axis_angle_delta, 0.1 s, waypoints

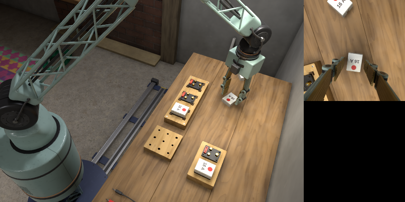R 621 -644 44, 0 0 -100, -40 -92 0, 68. Base. Camera -238 -691 886, 58 32 -75, 48 -88 0

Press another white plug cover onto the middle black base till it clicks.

position: 0.0 0.1 -1.1; rotation: -0.73 -0.55 0.42 0.1
base: 0.0 0.0 0.0
